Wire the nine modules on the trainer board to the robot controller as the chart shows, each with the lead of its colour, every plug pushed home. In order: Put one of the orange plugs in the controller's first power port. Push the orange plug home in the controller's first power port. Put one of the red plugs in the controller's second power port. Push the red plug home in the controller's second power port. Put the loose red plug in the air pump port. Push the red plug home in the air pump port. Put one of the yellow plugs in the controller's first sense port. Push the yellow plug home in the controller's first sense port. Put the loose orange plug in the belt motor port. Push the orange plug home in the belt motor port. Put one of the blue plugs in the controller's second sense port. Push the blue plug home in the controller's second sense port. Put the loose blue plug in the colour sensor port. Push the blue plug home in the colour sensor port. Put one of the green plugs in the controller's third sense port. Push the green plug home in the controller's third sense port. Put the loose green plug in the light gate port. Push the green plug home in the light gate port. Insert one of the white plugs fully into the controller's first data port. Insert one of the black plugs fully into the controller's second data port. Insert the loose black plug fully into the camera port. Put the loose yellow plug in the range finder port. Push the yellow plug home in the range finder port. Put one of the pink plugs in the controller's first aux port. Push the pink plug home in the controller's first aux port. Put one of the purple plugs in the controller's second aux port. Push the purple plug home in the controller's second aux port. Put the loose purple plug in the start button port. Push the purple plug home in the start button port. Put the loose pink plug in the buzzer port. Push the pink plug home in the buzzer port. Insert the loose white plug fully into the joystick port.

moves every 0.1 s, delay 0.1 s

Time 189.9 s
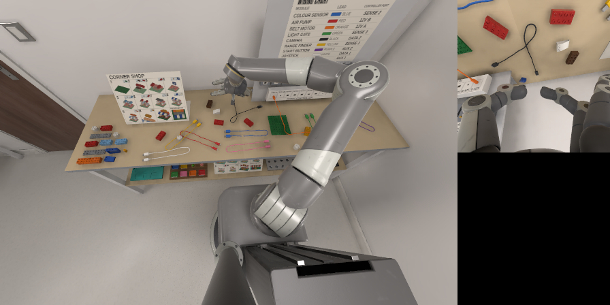C562 R507653426501586550402491518023t500476658i530623659m500522660r470625657e585570336 E496562

R497501495500504500500
R492504489500509500500
R484508479499515500500
R480511471499522500500
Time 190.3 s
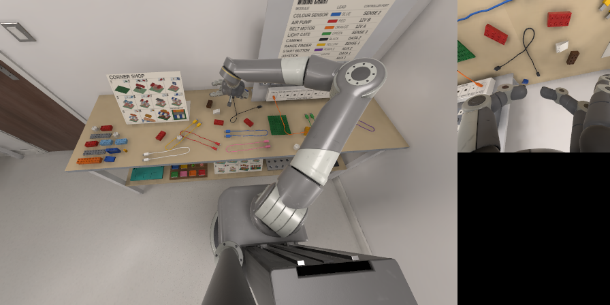C562 R505654423506586550404491527023t500476658i530623659m500522660r470625657e583569337 E496562

R475513464499528500500e459493517
R471515459498532500500e452498521
R469515457498533500500e449502521
R469516456498533500500e450507519
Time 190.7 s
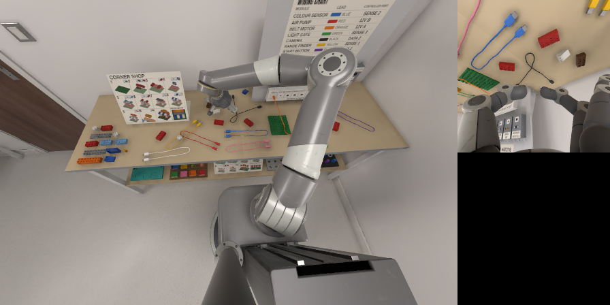C562 R494660406525587541425491565023t500476658i530623659m500522660r470625657e566566344 E496562

R469516456498533500500e452511517
R469516457498533501500e456516516
R470516457498533501500e461520515
R472516458498532501500e467523514
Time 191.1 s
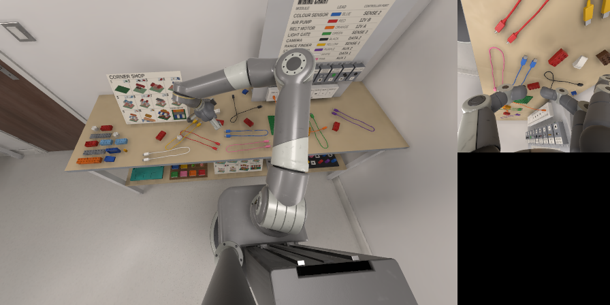C562 R481667387541589522467492594023t500476658i530623659m500522660r470625657e546570352 E496562

R477519462498528501500
R483523469499523501500
R491524478499517501500
R498523486499510501500
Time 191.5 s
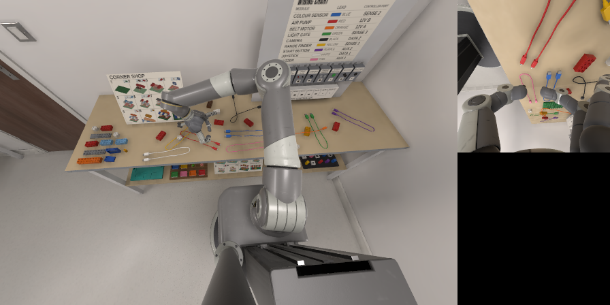C562 R472676371545589504506493600023t500476658i530623659m500522660r470625657e534581357 E496562

R503519493500504501500
R504513498500501501500e506512504
R502506500
R501502500
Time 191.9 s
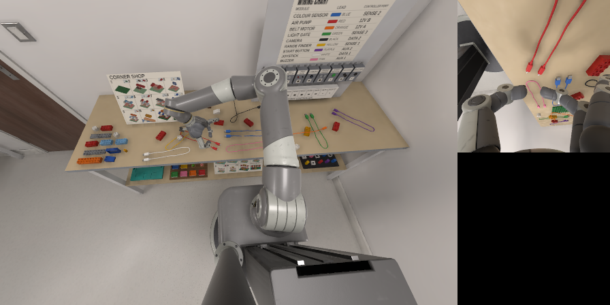C562 R473683368544590500513493599023t500476658i530623659m500522660r470625657e535588359 E496562

hold
hold
R500504500
R501510500
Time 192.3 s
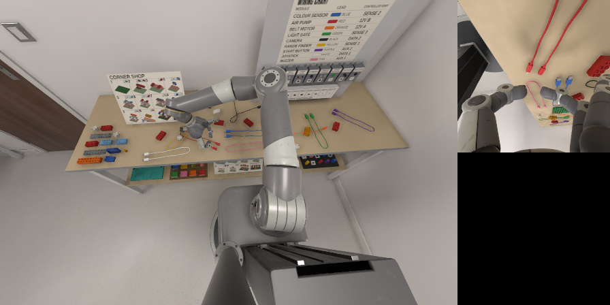C562 R473684368544590500513493599023t500476658i530623659m500522660r470625657e535589360 E496562

R501518499
R502524498
R503529498e500521505
R504530499
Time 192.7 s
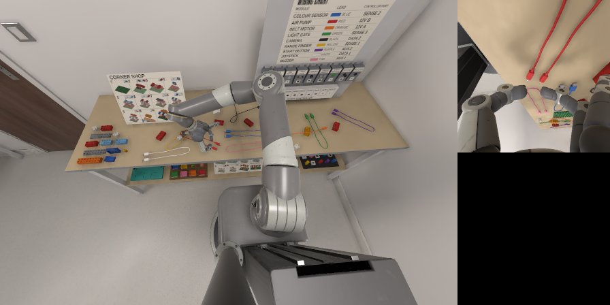C562 R474693367544590500513493599023t500476658i530623659m500522660r470625657e534593361 E496562

R505526499
R505519498500501500500
R505512499
R504508500
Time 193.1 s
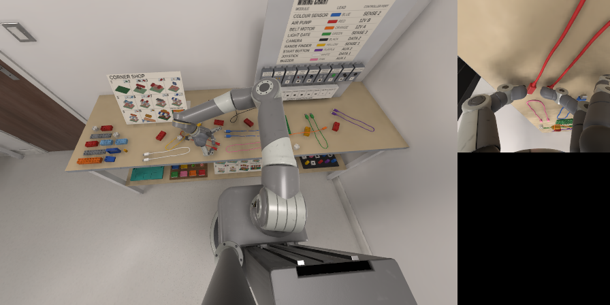C562 R475703367545589500514493599023t500476658i530623659m500522660r470625657e535600362 E496562

R502504499
R501502499i500502498
R501502500i500502498
Rt500499501
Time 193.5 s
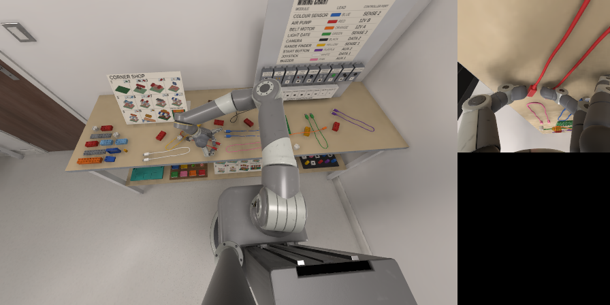C562 R476704367544590500514493599022t500477657i530623658m500522660r470625657e535602363 E496562

Ri500502497
Rt500498501
Rt500503501m500496500
Rt500504501i500502498m500495500
hold
Rt500503500m500495500
Rt500503500m500495500
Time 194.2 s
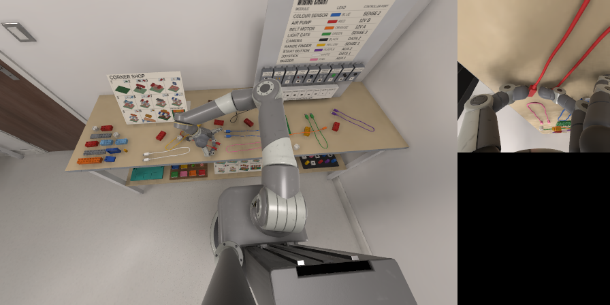C562 R476704367544590500514493599015t500480657i530623659m500518660r470625657e535601363 E496562

Rm500495500
Rt500501499i500501499m500496498r500499501
Rt500507496i500499501m500486492r500494505
Rt500513492i500495504m500478485r500493506
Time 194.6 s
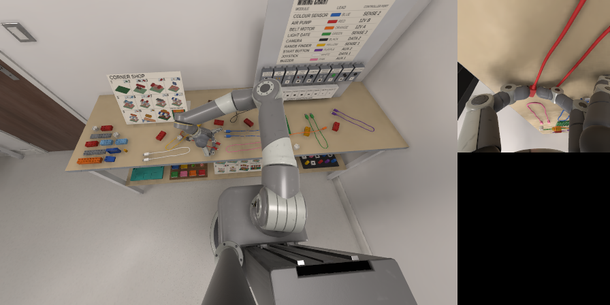C562 R476704367544590500514493599010t500481657i530623659m500514660r470625657e535601363 E496562

Rt500515491i500491507m500477485r500492506
Rt500517491i500489508m500476485r500492506
Ri500489508r500492506
Ri500490507r500492505
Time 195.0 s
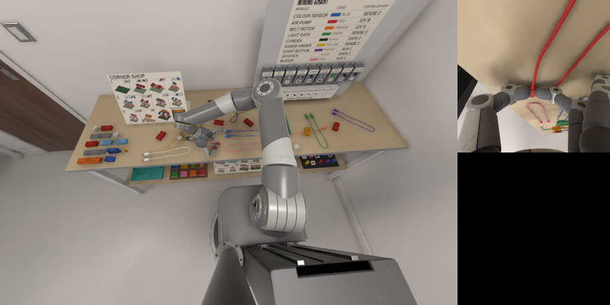C562 R476704367544590502514492599006t500482657i530619662m500512658r470615664e535601362 E496562

Rr500492505
Rt500516490i500492506r500492505
Rm500475484r500492505
Rr500492504
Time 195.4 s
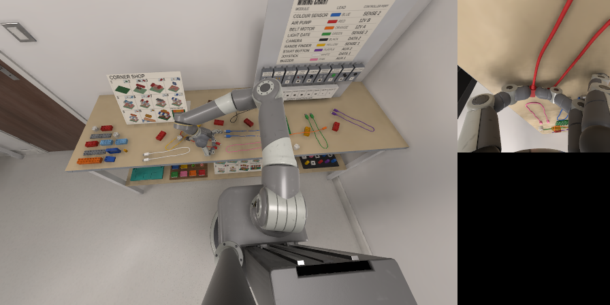C562 R476704368544590503514490599006t500483657i530615665m500512659r470606671e535601362 E496562

R501501497
R501498497r500495502
R501493498
R501489499e503496499
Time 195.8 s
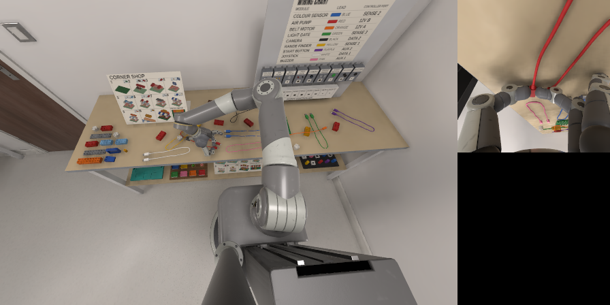C562 R476703367544590502514491599006t500483657i530614666m500512659r470597675e535600362 E496562

R500486499e504495499
R500483500t500513492i500499500m500480488r500497501
R500483500t500510494i500499501m500485491r500494503
R500486500499500500500t500507496m500489495
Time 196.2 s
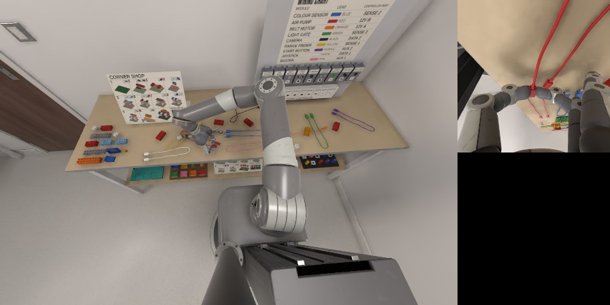C562 R476697367544590500514493599006t500483657i530605672m500512659r470595676e537597362 E496562

R500491500i500503498r500499501
Ri500503498
Ri500502499r500502499
hold
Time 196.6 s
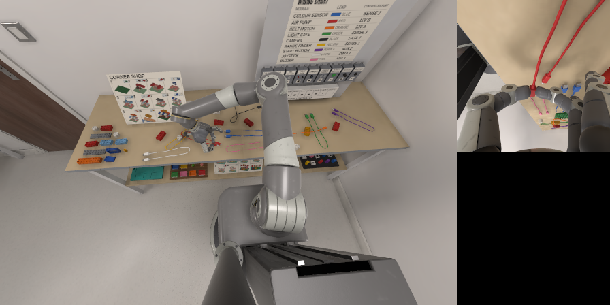C562 R476693367544590500514494599007t500482657i530606672m500513660r470592678e537594361 E496562

Ri500506496r500509496
Rr500516491
Ri500506496r500516491
Ri500506495r500516490
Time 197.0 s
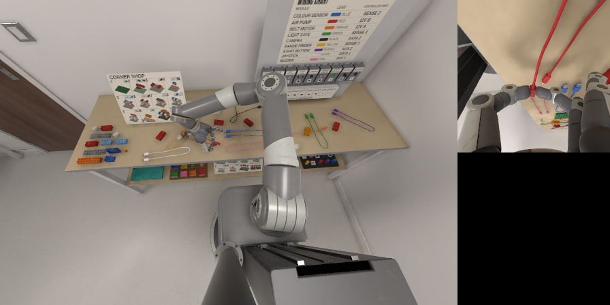C562 R476693367544590500514494599007t500482657i530611668m500513660r470601674e537594361 E496562

Ri500506495r500515489
Ri500506495r500514489
Rr500510491
Ri500506495r500506495
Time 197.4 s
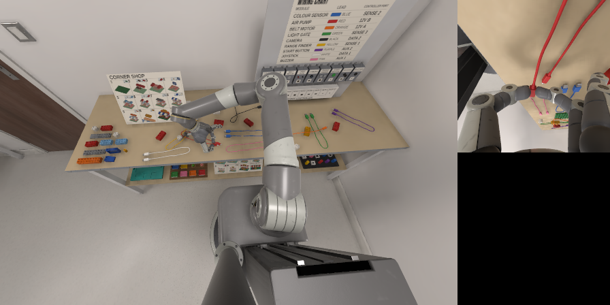C562 R476693367544590500514494599007t500482657i530613667m500513660r470620661e537594361 E496562

hold
hold
R500491500
R501479500500499499500
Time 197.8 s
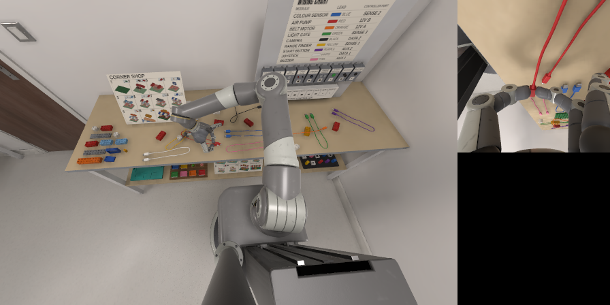C562 R476693367544590500514494599007t500482657i530614666m500513660r470626655e537594361 E496562

R503461501500497496500e496472492
R504446503499494493500e492460487
R507433505499490490500e487446479
R511426506500486488500e485439471
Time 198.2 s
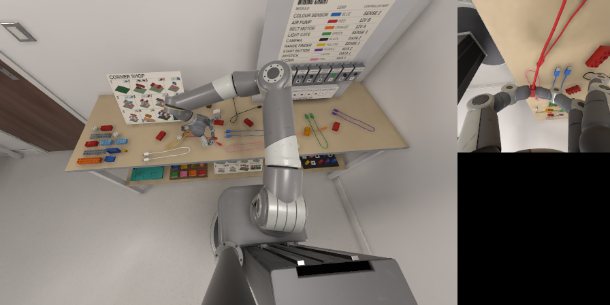C562 R478674368550586502506494600007t500482657i530614666m500513660r470626656e536582357 E496562

R513425506501482488500e490441466
R515427508501480488500e494443461
R516428509502479489500e500444455
R516426508502478490500e507447450
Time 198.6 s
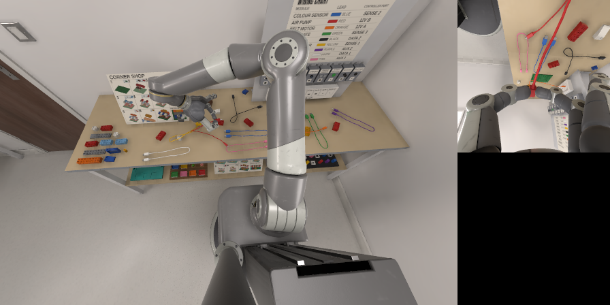C562 R484641372561577520477493597007t500482657i530614666m500513660r470626656e533556343 E496562

R516429508502479492500e515456452
R514437507502481495500e521465455
R513443507502483496500e522471456
R512448507502484497500e520474455
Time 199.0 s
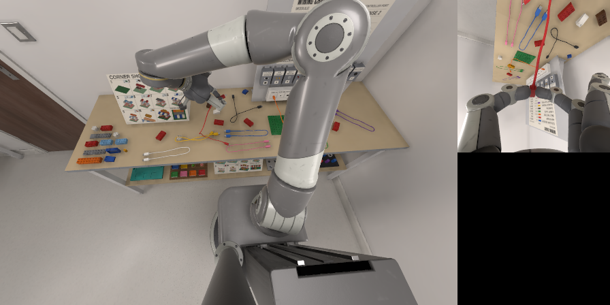C562 R490611375557571541447494585007t500482657i530614666m500513660r470626656e540537322 E496562

R511454506501486498500
R510459505501488499500
R509460505501488500500
R510458505500488499500e525497481
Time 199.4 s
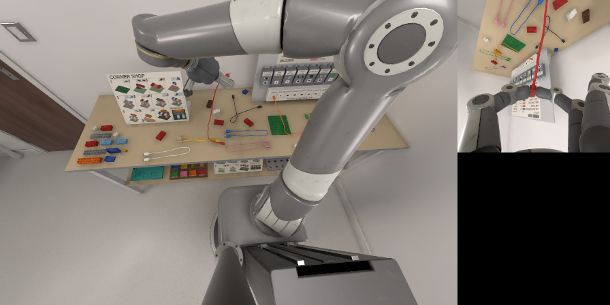C562 R495591378548570554430493571007t500482657i530614666m500513660r470626656e550528304 E496562

R511456506500487499500e527501487
R512455507500487500500e528503488
R513455507501488500500e526505490
R515457507501489499500e523505492
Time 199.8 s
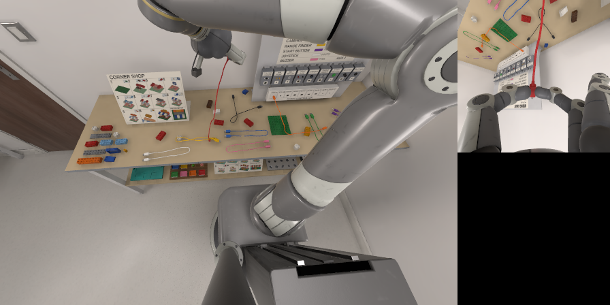C562 R499571381536570562417493555006t500483657i530614666m500512660r470626656e563528297 E496562

R516465507500491499500
R516480505
R515492504
R515498504501503499500
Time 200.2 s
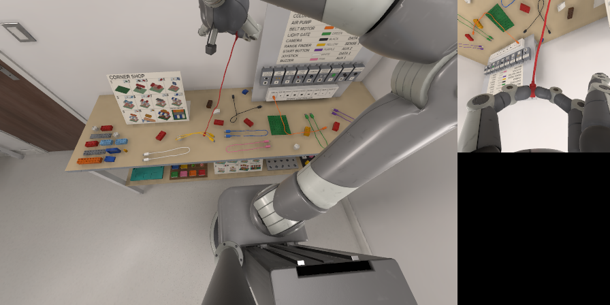C562 R506559383529570566411494546006t500483657i530614666m500512660r470626656e572530295 E496562

R517500504500504500500
R518500504500504500500
R518500505500503500500
R517500504500503499500
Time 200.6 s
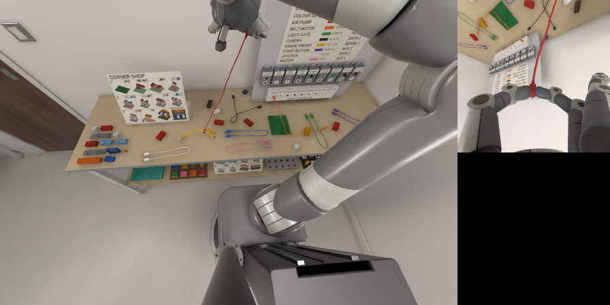C562 R514558385532569564414493550006t500483657i530614666m500512660r470626656e575531293 E496562

R518500504500503499500
R518500504500503500500
R518503504500504500500
R516510504500503500500
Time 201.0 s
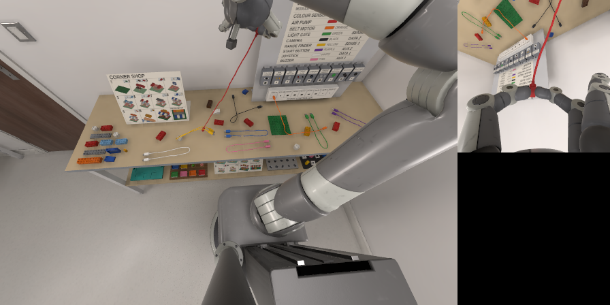C562 R522559387535569563416494554006t500483657i530614666m500512660r470626656e578532291 E496562

R515521505500502500500e515510505
R518536507501502500500e521515510
R521550511500502501500
R524560516500500501500
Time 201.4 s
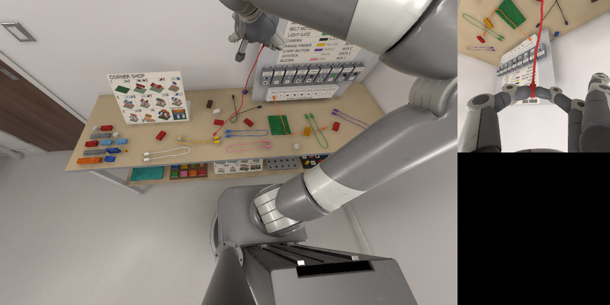C562 R529571390538569562418493557006t500483657i530614666m500512660r470626656e584536293 E496562

R528566520499497502500e536533515
R533567525498493503500e544543514
R537567529496489504500e547551509
R539568530495485504500e548558504
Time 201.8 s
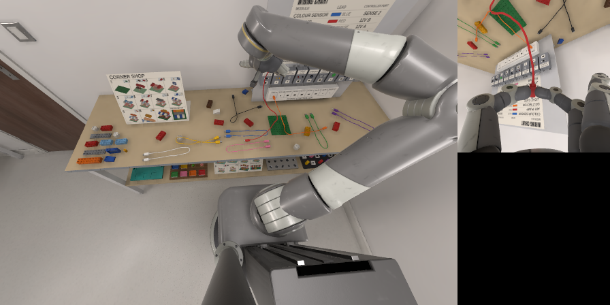C562 R542600400531572562415492552006t500483657i530614666m500512660r470626656e599549299 E496562

R539567530494482504500e546563499
R540567530493481504500e540564497
R540568531493481504500e533563496
R540567531493482504500e524559499
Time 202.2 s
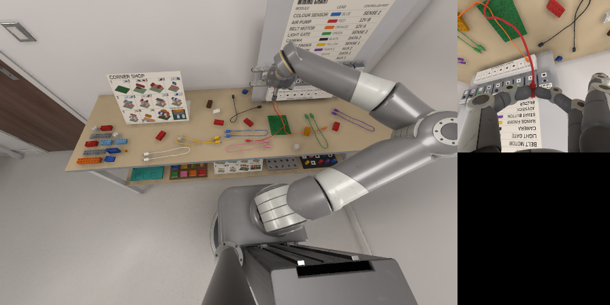C562 R559630414511579560405491529006t500483657i530614666m500512660r470626656e617575301 E496562

R540567531493482503500e517557503
R541567531493481502500e510551507
R540566531493482502500e503545513
R537562531494484501500e496538521
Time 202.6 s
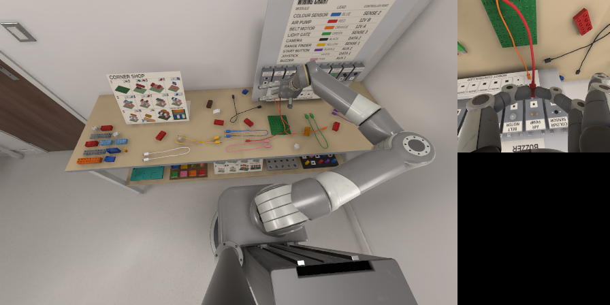C562 R575660427492586550401489503006t500483657i530614666m500512660r470626656e624599303 E496562

R532555531495486500500e491532525
R525544530497490500500e488527527
R517534529498494500500e486520527
R510524526e486515523
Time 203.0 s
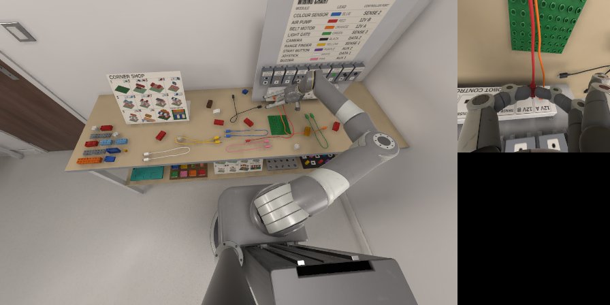C562 R587683440482589541402487485006t500483657i530614666m500512660r470626656e621614313 E496562

R504516522
R502509517
R501506511
R500504505
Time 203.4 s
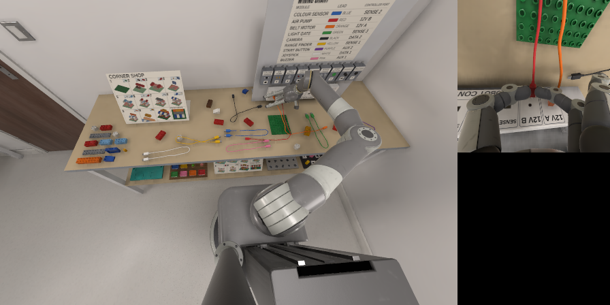C562 R589689449482590540402488483006t500483657i530614666m500512660r470626656e615618323 E496562

hold
hold
hold
R500496504
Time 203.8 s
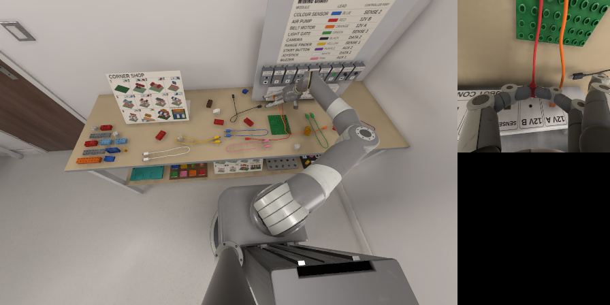C562 R589689449482590541402488484006t500483657i530614666m500512660r470626656e614619324 E496562

R499492508
R499491509
R499494507
R500496505
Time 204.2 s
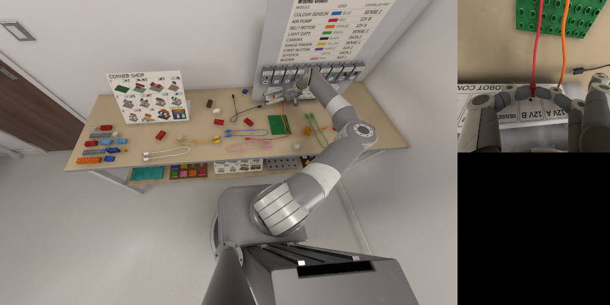C562 R589686452482590541402488484006t500483657i530614666m500512660r470626656e613617326 E496562

R499498503
R500499502
hold
hold
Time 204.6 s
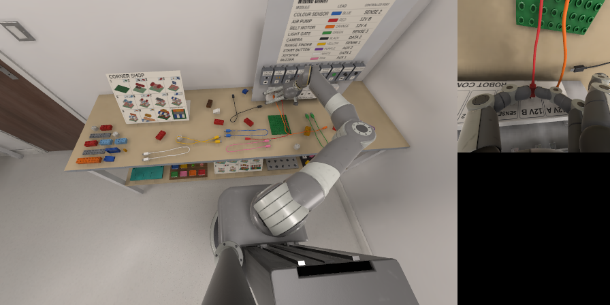C562 R588686454482590541402488484006t500483657i530614666m500512660r470626656e612617328 E496562

hold
R500497496
R501493491
R503487484e511494486
R507484479500501500500e514492481
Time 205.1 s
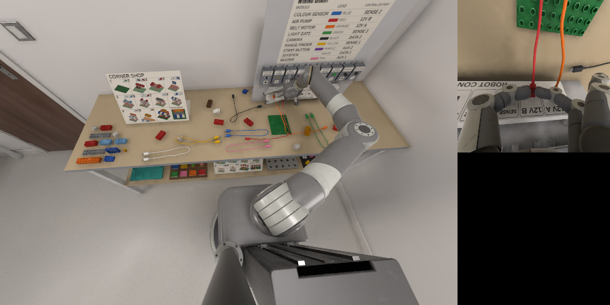C562 R589684452482590541402488484006t500483657i530614666m500512660r470626656e613615325 E496562

R518486480500503499500e514491479
R531490485500506499500e512493480
R546499494500508499500e507498489
R556510501500510498500e503507495
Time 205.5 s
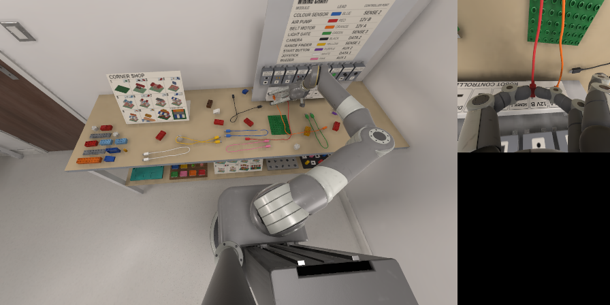C562 R597679444486589542401490489006t500483657i530614666m500512660r470626656e619613317 E496562

R558519505500511498500e500512502
R554523506500510498500e497511506
R543528505500508498500e495515508
R529530505501506498500e496518505
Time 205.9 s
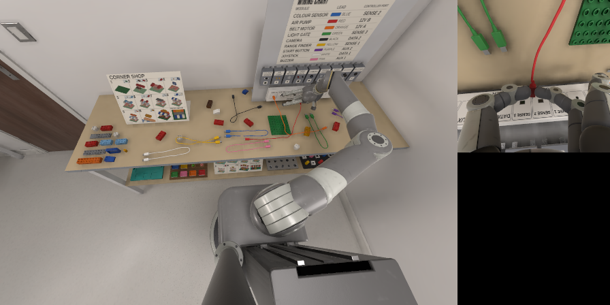C562 R621686445494590544400492504006t500483657i530614666m500512660r470626656e619616317 E496562

R515530503501504498500e497516503
R506528501e497517504
R501520501
R500515500
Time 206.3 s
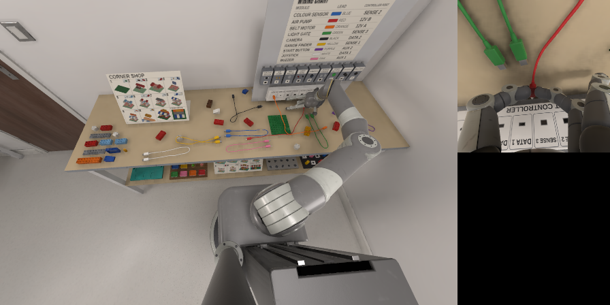C562 R630699446498590544401493510006t500483657i530614666m500512660r470626656e617624319 E496562

R499510500
R499505500i500506495
hold
Ri500506495
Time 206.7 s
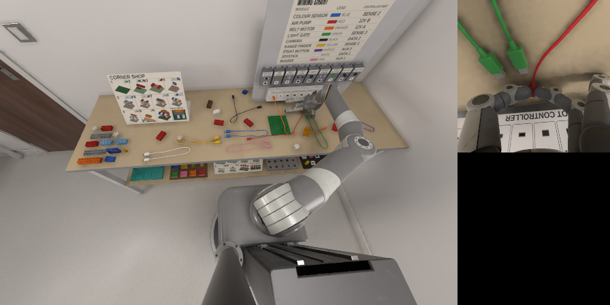C562 R630703447498589545401493510006t500483657i530616665m500512660r470626656e617627319 E496562

Ri500506495
Ri500506495
Rt500505498i500504497m500491496
Rt500502499i500499501m500497499
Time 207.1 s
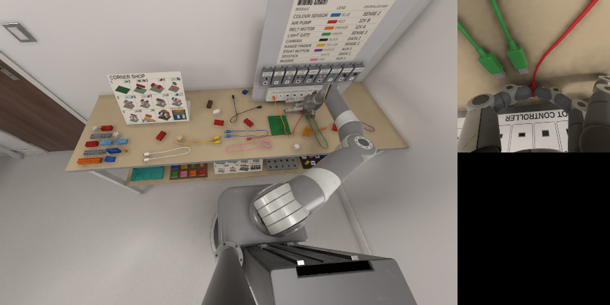C562 R630703447499589545401494510006t500483657i530621660m500512660r470626656e617627319 E496562

Rt500499500i500496503m500501500
Rt500498500m500502500
Rt500496500m500504500
R500502500t500495500i500497503m500504500
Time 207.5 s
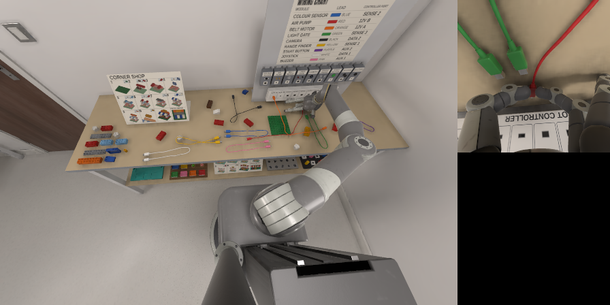C562 R630704447499590544401494510008t500482657i530619661m500513660r470626656e617627319 E496562

Rt500493500i500499501m500509500
Rt500496501i500503498m500507500r500499501
Ri500504497m500504500
Ri500504496
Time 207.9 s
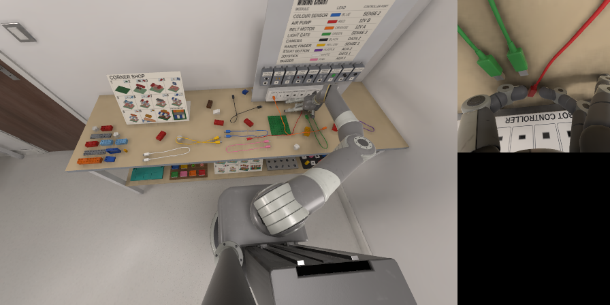C562 R630704447498590544401493510022t500476657i530620661m500521660r470626656e617627319 E496562

R499499500i500503497
R500494499
R500488497i500503497
R499479495i500504496
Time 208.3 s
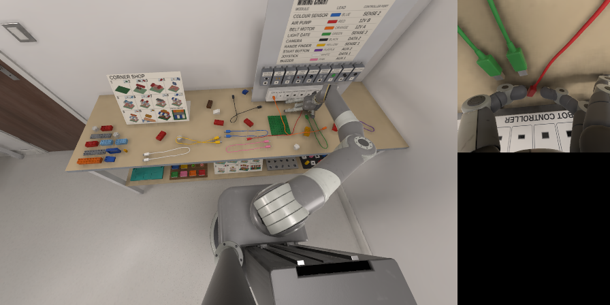C562 R630703446499590544401493510023t500475658i530622660m500522660r470625656e617627319 E496562

R500470493
R500461492500499500500e508480490
R499455491500497500500i500503497e507477490
R501454491499495501500e504476493
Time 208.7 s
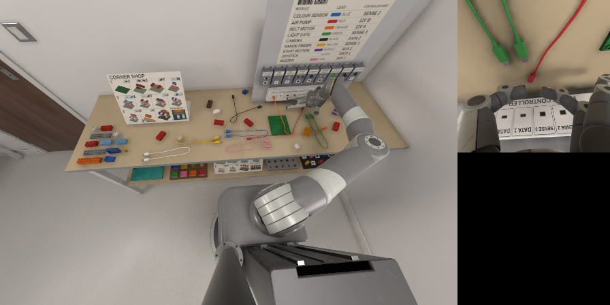C562 R630689444499589545401494509023t500475658i530622660m500522660r470625656e620618315 E496562

R502458493499492501500e501478496
R503477496500490500500e501491498
R502495499500489500500i500503497
R502513502500491501500
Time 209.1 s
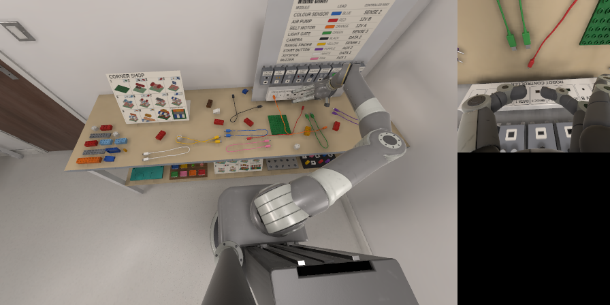C562 R631674440494590544400494498023t500476658i530621661m500522660r470625656e622611312 E496562

R501526505499494500500
R501522506i500503497
R499513504
R499506501501500500500i500503497
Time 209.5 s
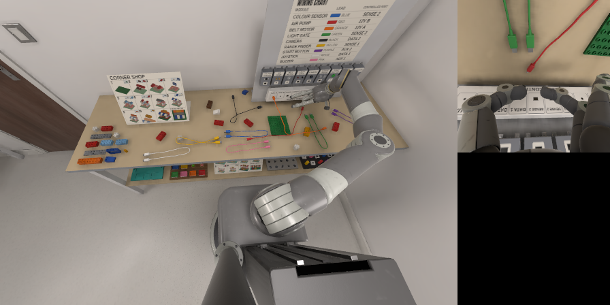C562 R631683442489590542401494488023t500476658i530619662m500522660r470625656e620616316 E496562

R500502500i500503497
Ri500503497
Ri500503497
R500500500
